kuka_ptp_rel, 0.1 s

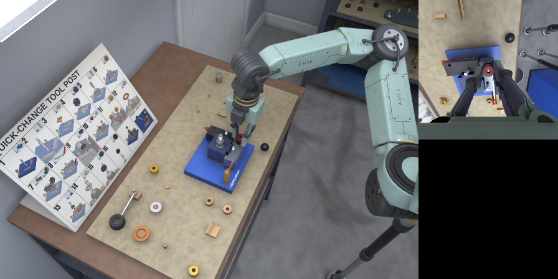R joints 67 112 -75 116 -64 93 145, 628 -27 112, 0 0 -100, -100 3 0, 21. Torso joints 584. Base. Camera 421 551 906, 28 -53 -80, -87 -48 1

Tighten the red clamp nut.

PTP_REL {A1 0.33, A2 1.18, A3 -0.60, A4 0.02, A5 0.83, A6 -1.05, A7 6.02}
GRIP(11.5)
